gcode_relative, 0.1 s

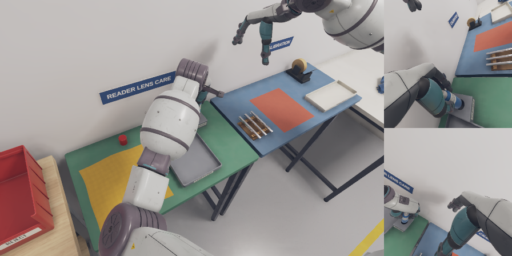R 651 -241 1204, 0 0 -100, 100 0 0, 119, tips 21 -14 152, 34 130 154, 9 130 155. L 701 -79 979, 8 2 -100, -64 77 -4, 24, tips 22 -35 153, 33 -79 154, 8 -81 154. Base. Camera 190 332 1586, 51 -40 -76, -53 -84 8

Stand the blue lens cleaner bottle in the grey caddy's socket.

T2 G91 G1 X-1.4 Y-0.8 Z-2.8 A0.0 B0.0 C0.0 S9.5
